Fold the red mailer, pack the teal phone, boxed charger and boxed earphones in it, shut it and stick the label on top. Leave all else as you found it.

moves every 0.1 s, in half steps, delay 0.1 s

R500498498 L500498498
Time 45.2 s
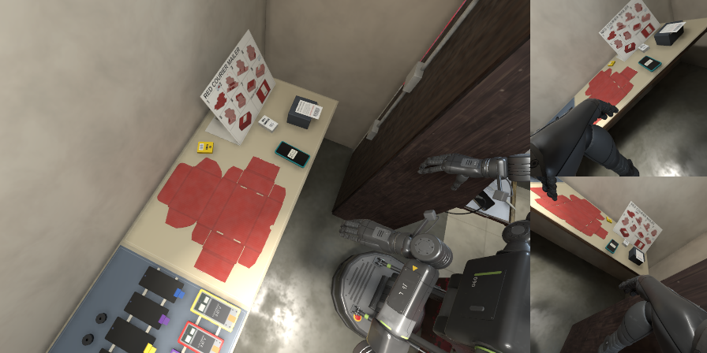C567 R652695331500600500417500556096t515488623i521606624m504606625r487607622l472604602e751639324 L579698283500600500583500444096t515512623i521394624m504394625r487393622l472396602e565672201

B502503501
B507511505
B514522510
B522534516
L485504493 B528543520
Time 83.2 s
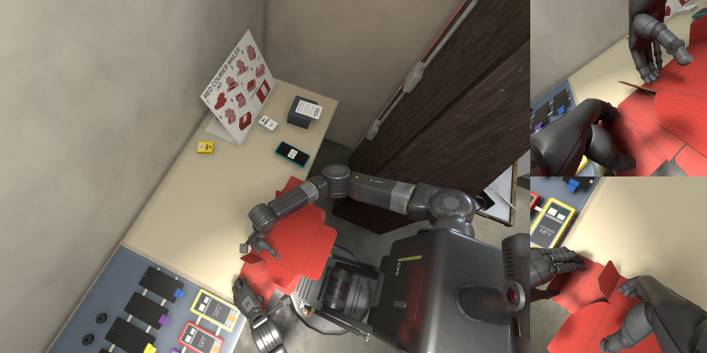C567 R503736272549569448434569529088t515495624i521598626m503598626r489601621l472598606e563698330 L490749241511598517574503433077t515498626i521407626m504405626r488402621l473404606e541719150

R512522492r498516496
hold
Rm501500500r497514497
R512514492491500494500r497513497 Lt500499500
R513500488491504492500r497512497 Lt500503500i500497500m500498500r500499500l500498499
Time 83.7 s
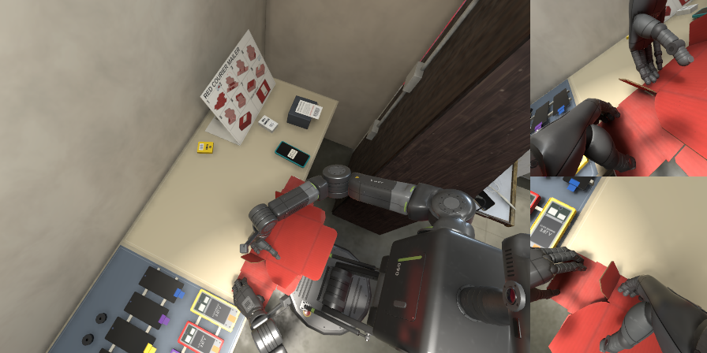C567 R503736272550569448434569529088t515495624i521598626m504598626r488603621l472598606e563698330 L490749241511598517574503433077t515498625i521407626m504405626r488402621l473404606e541719150

R511484486491510492500m500500499e503500505 Lt500506499i500495499m500497500l500497499
R509468486493514494500r498507498e499486514 Lt500507499i500495499m500496500r500498500
R506458501490518508500r499502500e515486536 L502498500t500507499
R502456527486522528500r500500501 Lt500504500
R504448558491512533500r501489503 Lt500501500m500498500
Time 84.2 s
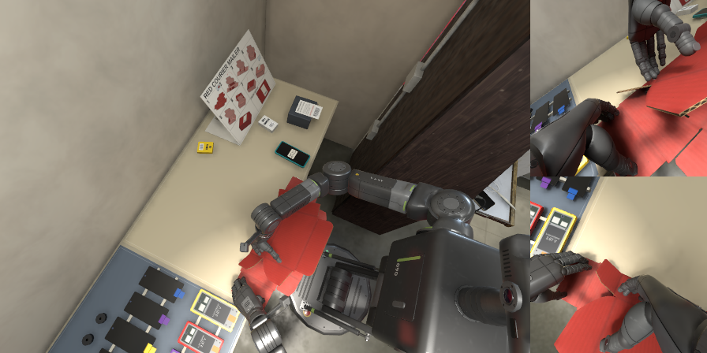C567 R504730270543568441436569533088t515495624i521598626m504598625r486613619l472598606e564696332 L490749241511598517574503433089t515506625i521401625m504401626r488400622l473401605e541719150

R509432575507488516500r502488503
R508410579523464499500r502489502
R506392577535444489500r501494501e452386514
R494386566530440492500r500497500e453374509
R473388552516448503500e460390498 Lm500501500
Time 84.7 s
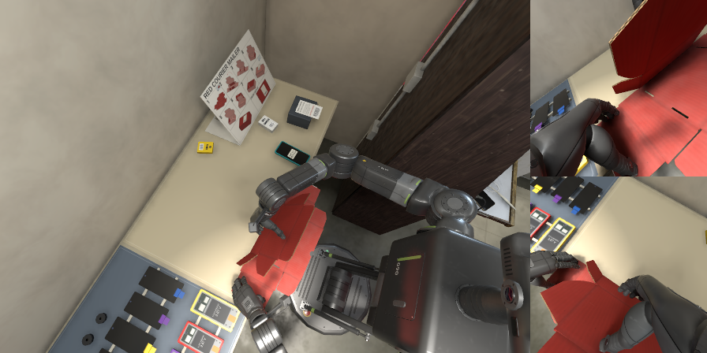C567 R505708290551578464424561523088t515495624i521598626m504598625r488599622l472598606e563679343 L490749241511598517574503433090t515505625i521401625m504400626r488400622l472401605e541719150

R447392536498458518500
R423396525484466536500
R429394516475468540500t500502500i500501500r500497500l500499500
R463394511472466535500t500508501i500498500m500498500
R516392501465458521500t500502500i500499500r500498500
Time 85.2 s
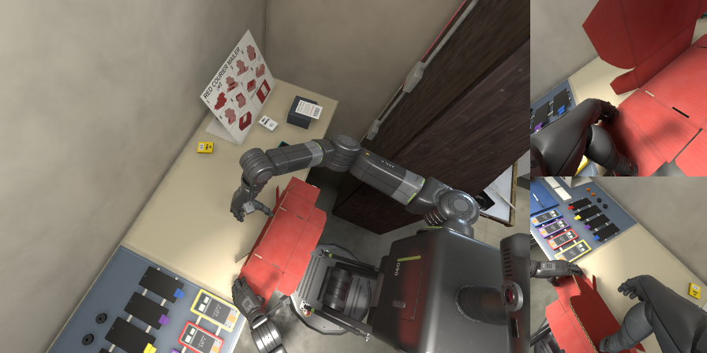C567 R491686296543585470410544496087t515496624i521599626m504598625r487597621l473596607e559666341 L490749241511598517574503433089t515505625i521401625m504401626r488400622l472401605e541719150

R567394494455450509500t500505501i500498500
R593418485450444506500t500498500
R590460478452444513500
R577500473455446521500
R567528473453450529500e536590514
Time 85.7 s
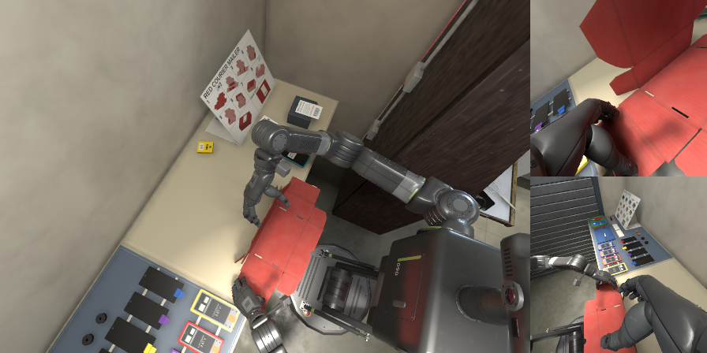C567 R508668292548578459421519442083t515498625i521596626m504597625r487596621l473593608e563672345 L490749241511598517574503433089t515505625i521401625m504401625r488400622l472401605e541719150

R556546475452454535500
R546558483456458536500
R537580489468460544500
R533608497483462560500
R531638500497468575500
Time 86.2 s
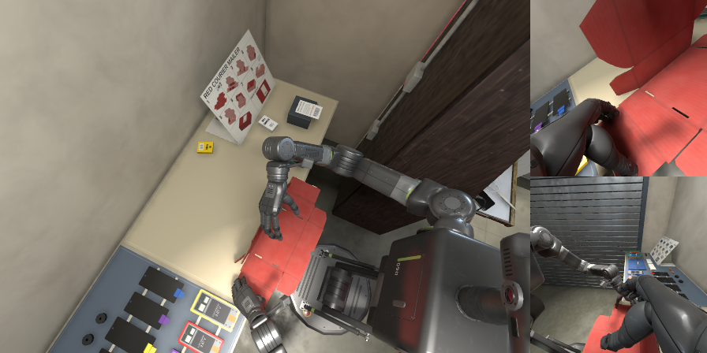C567 R517685288536580452448474418083t515498625i521596626m504597625r487596621l473593608e574695345 L490749241511598517574503433089t515505625i521401625m504401625r488400622l472401605e541719150

R532656505506474581500
R529656510512482570500t500496500i500503500m500503500r500503500l499506497
R523642515514492550500
R514626523521506525500
R503616533529520506500
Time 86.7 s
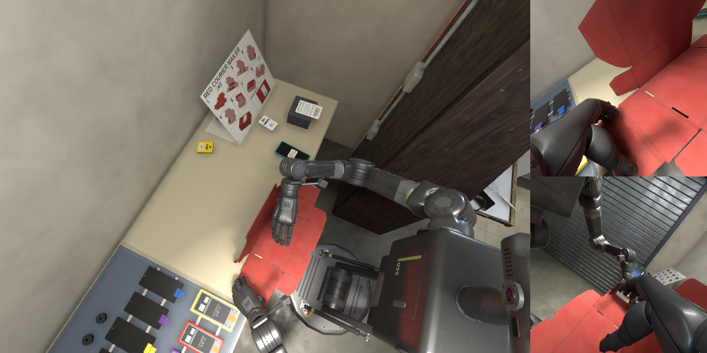C567 R521717290501592460475462411090t515494625i521599626m504599625r487599622l473596607e591711344 L490749241511598517574503433089t515505625i521401625m504401625r488400622l472401605e541719150

R495608542539530492500
R491602545544536487500
R489588541542534484500 L503500496502504500500
R491576533533528487500 L506504491504514501500
R494560521520518492500 L506504489502516500500
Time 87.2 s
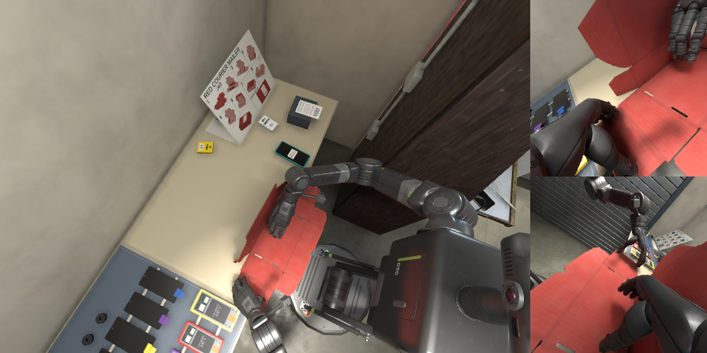C567 R520744301503600493450496414090t515494625i521599626m504599625r487599622l473596606e600714346 L490749241511598518572504430089t515505625i521401625m504401625r488400622l472401605e541718149

R498550510 L504502491500512498500
R500538502504502499500
R502530500 Lt498500499
R499530504 L502502500500500500500m500501500
R492530507503496496500m498501502 Lt498501499
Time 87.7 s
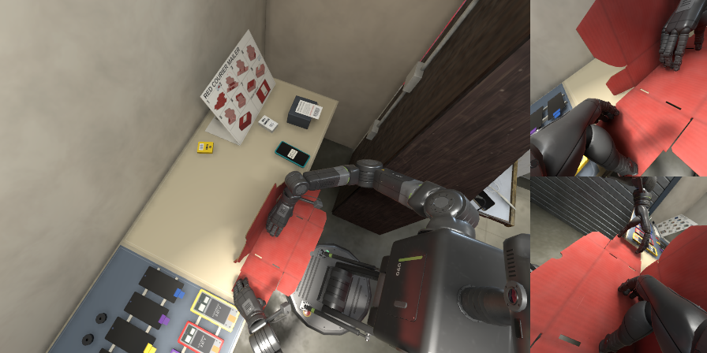C567 R519750302502600497446498416091t515493624i521599626m505598624r487599622l473596606e601715345 L491749239513598517568504427088t515504624i521401625m504401625r488400622l472401605e541717147

R483530511501492494500t499502500
R476530515501490494500t498503500m497503503 Lt499502500
R474530519503490495500t494505500i501500499 L495490503500496500500t500499500i500502500m500502500r500502500l500502501
R474530519503492496500t493506500m496504503 L495466503500490500500t500497501i500501500m500501500l500499500
R483530515t492506500m496504503 L495446503500486500500t501486501i500506501m500503500r500504500l500503501
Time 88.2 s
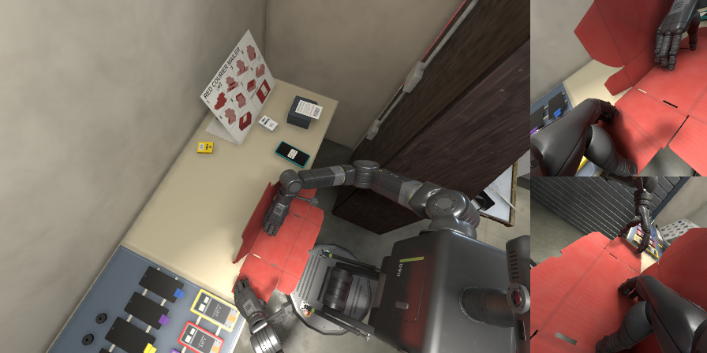C567 R515750304502600496452498412092t520492624i521599625m507598624r487599622l473596606e596714344 L492748239512598517569504428087t515505624i521402625m504402625r488401622l472402605e541717147

R494530509503498495500t491507501m495504503 L497444504502486500500t501475501i500512502m500506500
R503530505t490507501m495504503 L502454502506486499500t500498500i500504500m500505500r500504500l500503501
Rt490507501m494504503 L502466502515488499500t500501500i500501500r500503500l499500500
Rt492506501 L504472501522488501500t500494499i500505499m500505500r500505500l499501501
Rt493506501m495503502 L508478502529490500500t500503499i500500499m500503500
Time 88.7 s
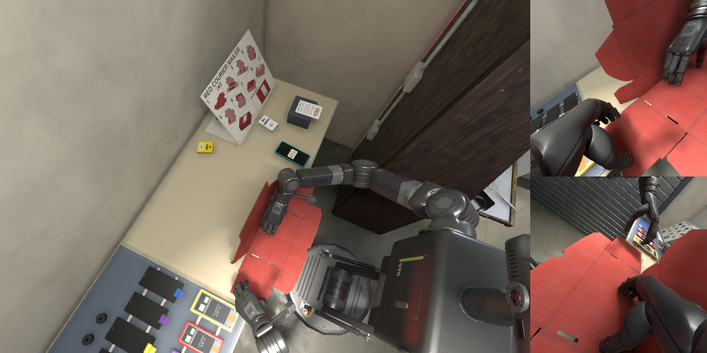C567 R514749304502600496454497411090t515494624i522599625m505599626r487599622l473597606e595714344 L492737239510596525577508436070t515493625i521409626m504407625r488407621l473408608e540716147

L512480502533490501500t500502499i500501499m500505500r500505500l500502501
L514484503536490502500i500500499r500504500
Rm495504501 L516486503536488503500t500499500i500505500m500505500r500505500l500505501
L518490504534490503500t500491500m500502500r500504500l500504500
Rt495505501 L519492506530492502500t500499500m500502500r500502500l500499500
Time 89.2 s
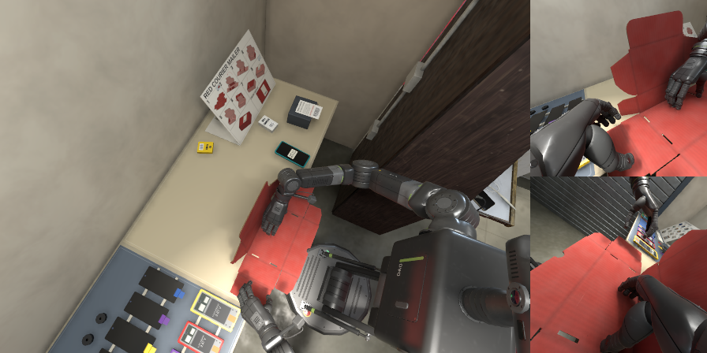C567 R514749304502600496454497411089t514495624i522599625m504599626r487599622l473597606e595714344 L497731240504584553582528450060t515490625i521415625m504415625r488414621l473416610e556719141

L521496508524494501500t500499500i500502500r500504500l499500499
Rt496505500 L528498514516498503500t501490499i500507500m500505500r500507500l499504499
L539504518507504506500t500499500i500502500m500502500r500502500l499499499
R499532506t497505500 L563512530498516518500t500497500i500504500m500505500r500503500l500500498
Rm497502501 L591524542491530535500t500494500i500504500m500503500r500502500l500501499
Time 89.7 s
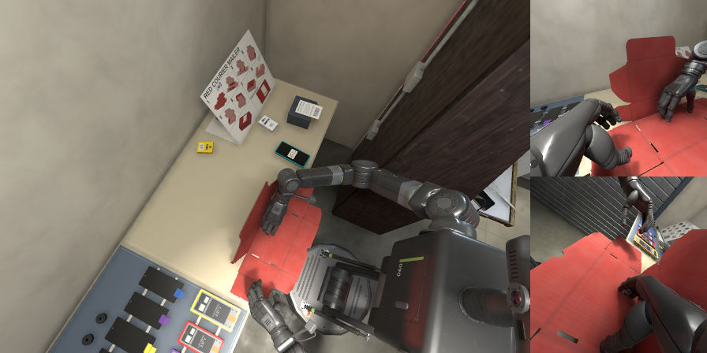C567 R514749304502600496454498411091t514494624i522599625m502601625r487599622l473597606e595714344 L504731243501577563581536454051t515484624i521420625m504418625r488419621l472417610e566722140

Rt496506501m498501502 L619534556485542550500t501479496i500511499m500506499
L632540560483550560500t500499500i500501500m500501500
L629538558485550560500t499507500m500501500
Rm499500502 L610534550487544552500
Rt497506501 L577524534491530535500
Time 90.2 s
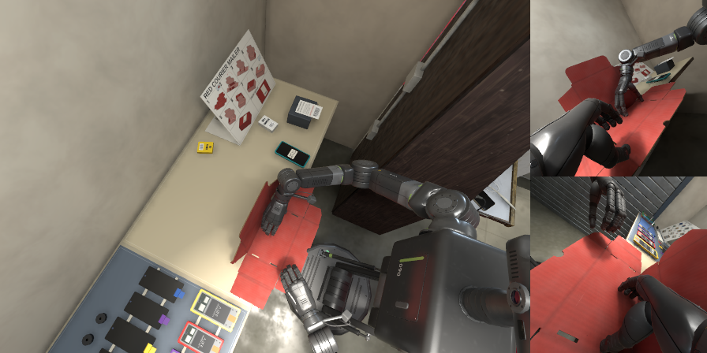C567 R514749304502600496454498411091t515495624i522599625m503602625r487599622l473597606e595714344 L535739256485582556534557425044t515482624i521423625m504422625r488422622l473419609e574721138

Rm499499502 L537512520494516517500
hold
Rm499498502
hold
Rm499497502
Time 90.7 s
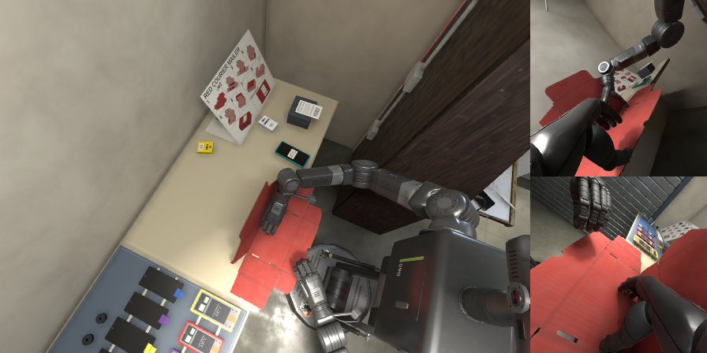C567 R514749304502600496453498412091t515494624i522599625m504601625r487599622l473597606e595714344 L540741258483582555524558422046t515484624i521423625m504422625r488422622l473419609e574722139

hold
Rm499496501 L493502503
L491504502
L491504502
Rm499496502
Rm499495502
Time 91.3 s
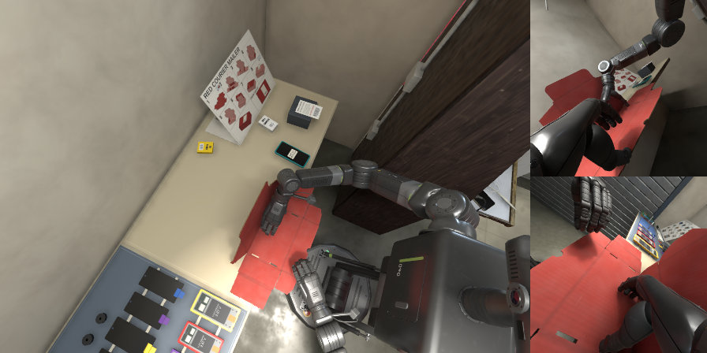C567 R514750304502600497453498412091t515494624i522599625m504601624r487599622l473598606e594714344 L539742258483582555525558422046t515484624i521423625m504422625r488422622l473419609e574722139

Rt496507501 L497500504
hold
Rm500494503 L497508504500502500500
Rt496508501 L497532505500504500500
L494554507500506500500
Rm499493503 L492556511500506500500
L486540519500506500500
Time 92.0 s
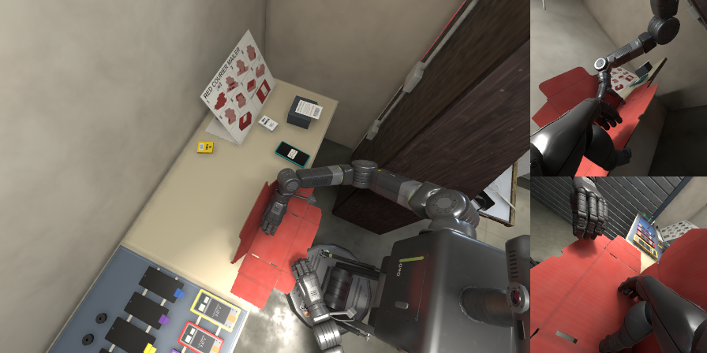C567 R514749304502600496453498412091t515494624i522599625m504601625r487599622l473598606e595714344 L539748259484582556522558422046t515484624i521423625m504422625r488422622l473419609e572721139

Rt495508500 L474518535
L469494542498500500500
Rt495509501m500492502 L475466532498494500500
L485444515500490500500
L482434508502488500500
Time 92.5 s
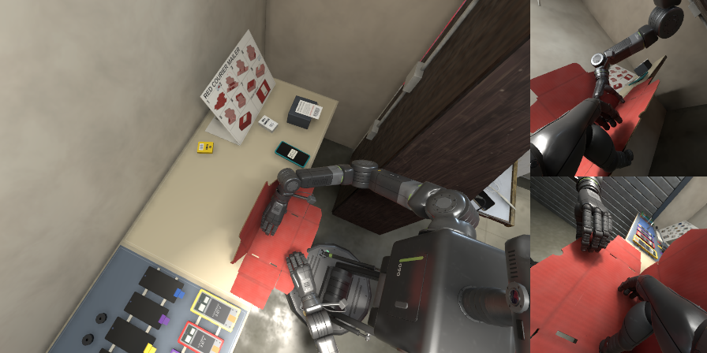C567 R514750304502600496453497412091t515493624i522599625m504600625r487599622l473598606e595714344 L534747265484582555523557421051t516489624i521423625m504422625r488422622l473419609e568726146

L474436509500488500500t499494501
Rm500491502 L463440511500486500500t499493500
Rt495510502 L453448511500486500500t498492500
L446460515500488500500t498492500
Rt495511502 L439472516500488500500t498492500
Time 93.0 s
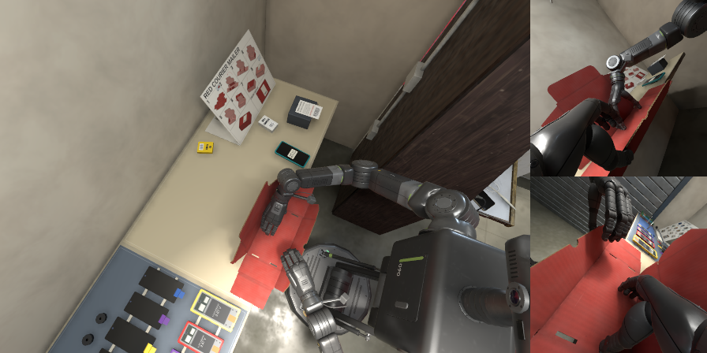C567 R514749304502600496453497412091t515494624i522599625m504600625r487599622l473598606e595714344 L526734267478582553531558425050t517487625i521423625m504422625r488422622l473419609e568730153

Rt495510501 L435484519500488500500t497491499
Rm500490502 L430496520498486500500t496492499
L432508521498486502500t495492499
Rt494510501 L439520516498488502500t494493499
Rm501489502 L457528511500492502500
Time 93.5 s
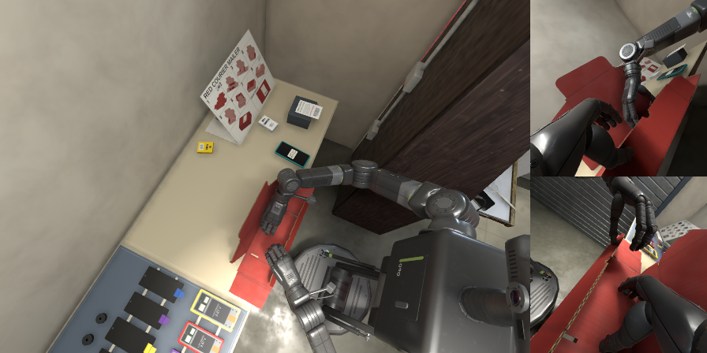C567 R513749304502600496453498412091t515494624i522599625m503601625r487599622l473598606e595714344 L513733271473582551539558428046t518483625i521423625m504422625r488422622l473419609e564733161

L473532504500496500500t493495499
Rm501488502 L485532503500498500500t494498499
Rt494511501 L492530500t495500499
L493526503t495502500
L491522502t495505500
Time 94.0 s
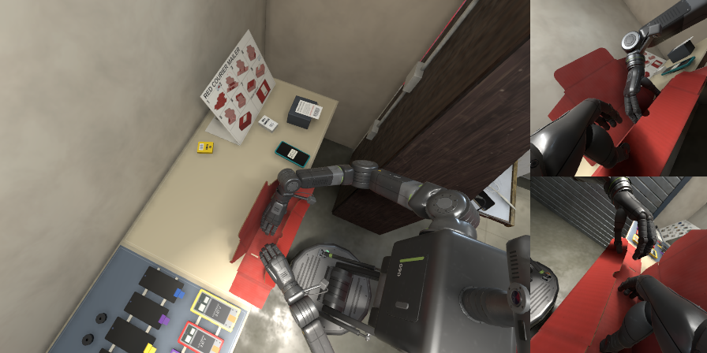C567 R514749304502600497453498412090t514495624i522599625m503601625r487599622l473598606e594714344 L509737272472581551541558430038t515476623i521423625m504422625r488422622l473419609e564734163

Rm502487502 Lt495508501
Rt496510501m502487501 Lt495509501
L491518502t495511502
L500502500496502499500t495515502i500498500m500498500r500498500l500498500
Rt496510501m502486502 L511480496494506499500t496516502
L527472489493512496500t496517501l500499500
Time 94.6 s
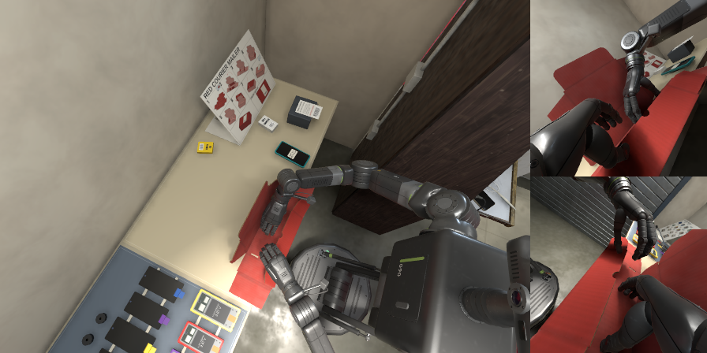C567 R513750304502600497453498412090t514495624i522599625m504600625r487599622l473598606e594714344 L510737272472582550541558429041t514478624i521422625m504422625r488421622l473419609e564734164

Rm501486502 L542474486491516496500e483486472
L550480476487516495500t499504499e486484468
L550478468485514493500t501504499i500495500m500496500r500496500l500496500e490484469
L544478448488506487500t501502499i500496500e502478453
L533484429496496479500t503497500
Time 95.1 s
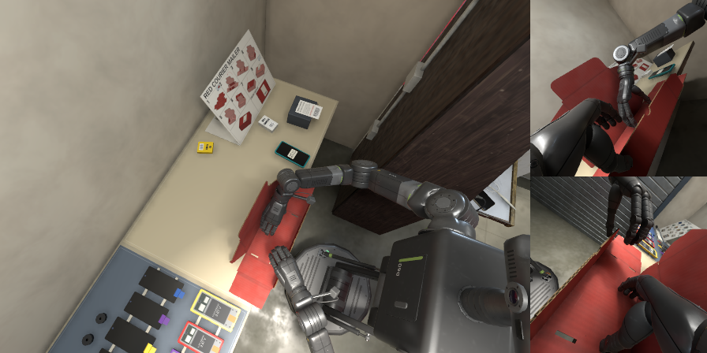C567 R513749304502600497453498412090t515494624i522599625m504600625r487599622l473598606e594714344 L520730266481587545534549420062t512496624i521418625m504418625r488418622l472415609e560730156

L524498403505484464500t503494500i500499500
Rm501485501 L518510383517474450500
L512516382520468445500
Rm501485502 L510516396519470449500
L504510431513478466500
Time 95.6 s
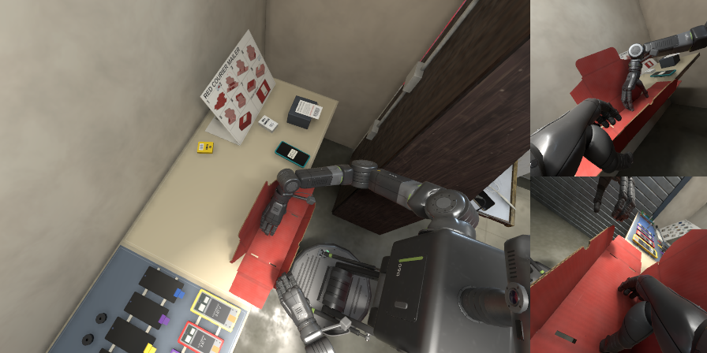C567 R513750304502600497453498412090t515494624i522599625m504599625r487599622l473598606e594714344 L527731241502586551562539432059t515490624i521417625m504417625r488416621l472414609e575713130

hold
L496502497501496494500
hold
hold
Rt498509502 L498530502505500507500
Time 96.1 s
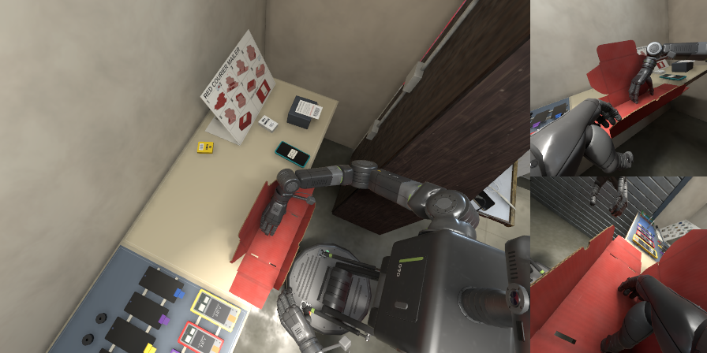C567 R513749304502600497453498412088t514496624i522599625m504599625r487599622l473598606e594714344 L528732235508583556571534438059t515490624i521417625m504417625r488416621l472414609e578709126

Rm500486502 L498560500510500512500t500501501i500498500m500498500r500498500l500498500
Rt498507501 L493582505513496517500
Rt499507501 L483576515513494517500
Rt499506501 L466554526511492515500
Rt500506501 L452528533508490512500
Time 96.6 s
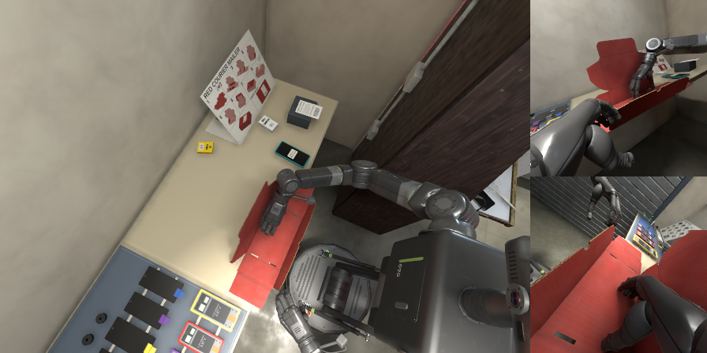C567 R513749304502600497453498412087t513497625i522599625m504599626r487599622l473598606e594714344 L526746236498578563568547444061t515491625i521415625m504415625r488414621l472412609e581711127

L445508539505486505500
Rt500505500 L445500546500484500500
Rt501505500m501487501 L456492556493484492500
L466486562491484486500t500499500i500502500m500502500r500502500l500502500
Rt501505501m501488501 L482484566488486481500t500497500m500501500l500503500
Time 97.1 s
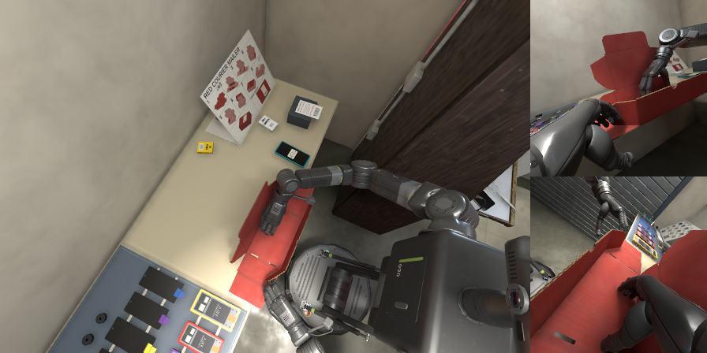C567 R513749304501600497453498412088t513496624i522599625m504598625r487599622l473598606e594714344 L514747246490577563573548452061t515491625i521416625m504415625r488414621l472412609e586727148

Rt501505501 L493486564486488479500t501488499i500505500m500504500r500505500l500505500
L501488555486492479500t502476496i500511499m500507499
Rt502504501 L505492544490494481500t502473494i500514498m500510498r500505500l500504500
L507496534491496484500t501476493i500515497m500511498e483514541
L508498528493496486500t499511503i500498501m500500501e480510526
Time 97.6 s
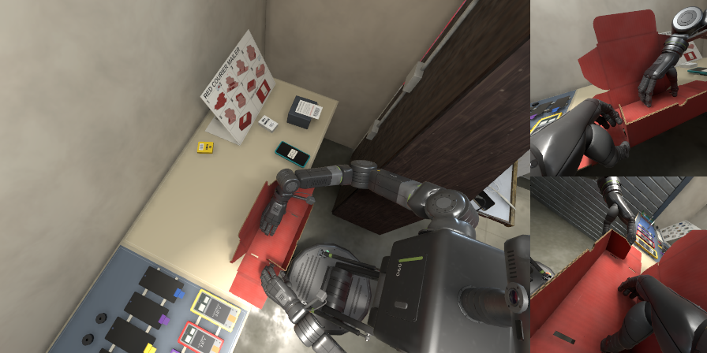C567 R513749304502600497454498411088t514495624i522599625m505598625r487599622l473598606e594714344 L514745258499584554584531455027t515469621i521430624m504425624r488420622l472419609e586736169

Rm500489502 L508496528494496489500t502514504i501493502m500499502r500504500l500504500e479508522
Rm500491502 L511496527495496487500t504512503i501494502m500500501r500503500l500502500e483506523
Rt503506502 L511498525494496489500t505503501m500503500r500505500l500505500e484504519
Rm500492503 L507498518494496489500t501493499i500503500m500501500l500503500e483504515
Rt503506501m500492502 L507500514496498491500t501480496i500509498m500502499r500506500l500507500e480502508
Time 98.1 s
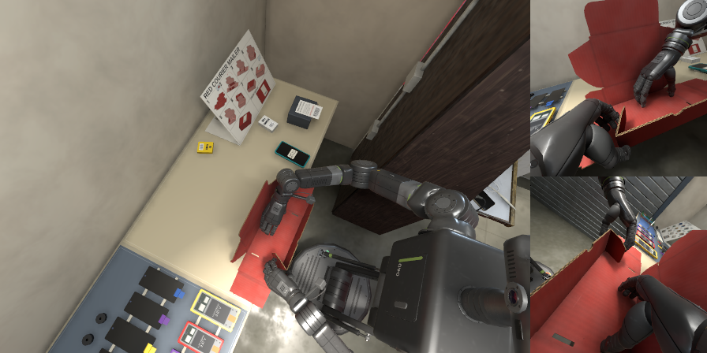C567 R513749304502600497454498411088t514495624i522599625m504597625r487599622l473598606e594714344 L516744263505586550588520456037t515480624i521427625m504427625r488426622l472424609e581738173

Rm500493502 L504498511496498491500t503469490i499515496m500505498e477500503
Rt504505501m499493502 L502498511495500493500t504474491e476500499
Rm499494502 L502496511497500493500t505478492i500511497m500504499e475500501
L500494508497500493500t504483493i500509497m500503499e479500502
L500494508497500493500t504484493i500509497e484500507
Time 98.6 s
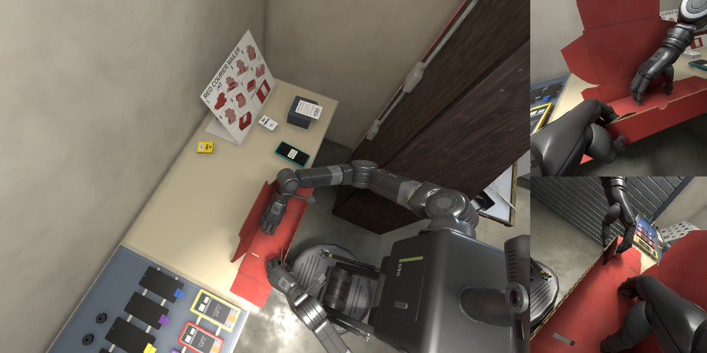C567 R513749304501600497454498411088t514495624i522599625m504597625r487599622l473598606e594714344 L518744264511588547589512457007t515459619i521440622m504433623r488431622l472429610e576738174

Rt505505501m500495502 L500494508497500493500t504482493i500513496m500507499r500502500l500501500e483500505
L502494509497500495500i500514495m500507499r500507500l500506500e480500500
Rm500496502 L502494509499502496500t504482492i499515495
Rt505505501 L504494509499502496500t504480491i499517494m500504500r500506500l500507500
Rm499497502 Lt505480491m500503500r500504500
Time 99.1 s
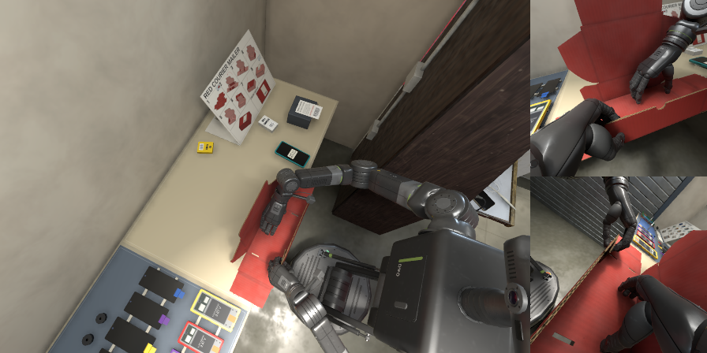C567 R513749304501600497454498411088t514495624i522599625m504597625r487599622l473598606e594714344 L519744264515588545590506457002t514457620i520440623m504440622r488437622l472435610e573738174

Rt505505501 Lt506479490i500518493m500503500
Rm499498502 L502496511t506477489i500519492m500504499r500503500l501503500
Rt506505501 Lm500504499
Rm499499502 Lt506476488i499519492m500504498r500502500
hold
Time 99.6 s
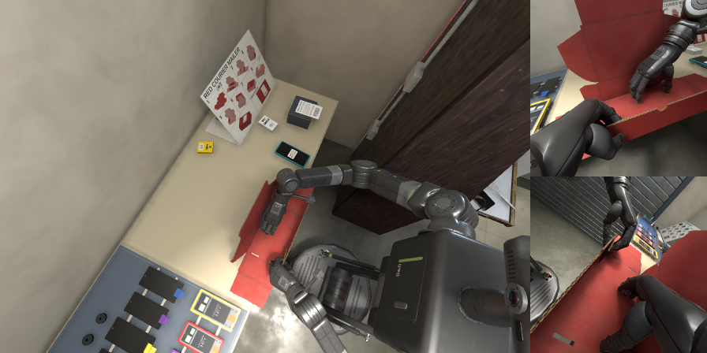C567 R513749304501600497454498411089t514494624i522599625m504597625r487599622l473598606e594714344 L519743264516588544590505457001t514458621i523442624m504443622r488441622l473440610e573738174

Rm499500502
hold
Rt505506502m499501502
L500496510t503486495i498509497m500502500
Rm499502502 L498496510502500500500t500499500i500500501m500500501
L494496509502498500500t500501500i500499500m500499500r500499500l500499500
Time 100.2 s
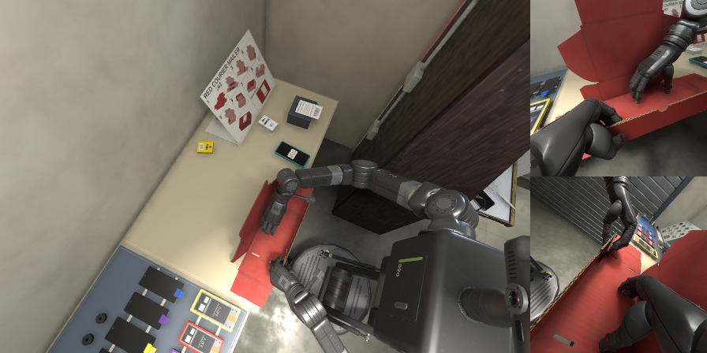C567 R513749305502600497454498411087t516496625i522599625m504597625r487599622l473598606e594714344 L519743264516588544590505457002t514460622i523442624m504443623r488442622l473440610e573738175

Rm499503502 L491496506500494500500t501501499i501498499m500498499r500498500l500498500
L487498501500492500500t502498499i500501499m500500499r500499500l500499500
Rt503503500 L486496499500492500500t502497499i500501500m500499500e495498497
Rt503502500 L484496497500492500500t502504499i500494500m500493501r500492500l500492500e489498494
Rm499502502 L484496497500492500500t501509500i500489500m500491502r500490500l500490500
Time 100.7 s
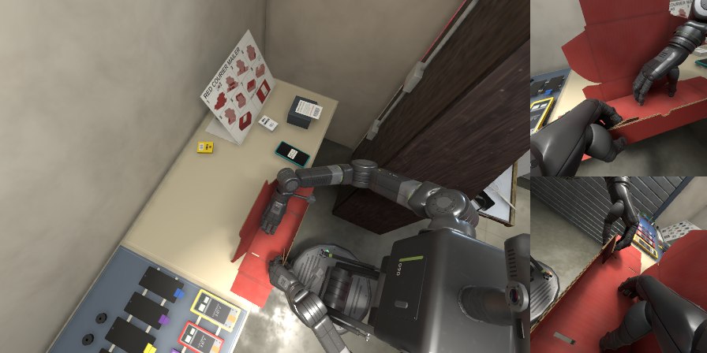C567 R513749305502600497454498411086t516497625i522599625m504598626r487599622l473598606e594713344 L518742265513588545592505462009t514465623i524440624m504442622r488441622l473439610e573738176

Rt502501500m499502501 L485498495500492498500t501508500i499489500m500492502l500492500
Rt502501500m499503501 L485498493500490498500t500510501i498488501m500493502r500493500l500493500
L485498493498490498500t500510501i498493501m500493502r500494500l500494500
Rt502500500 L487498493498490498500t500509501m500494501r500495500e494500499
Rm499504501 L487498493498488498500t500509500i499497500m500493500r500494500l500495499e489498494
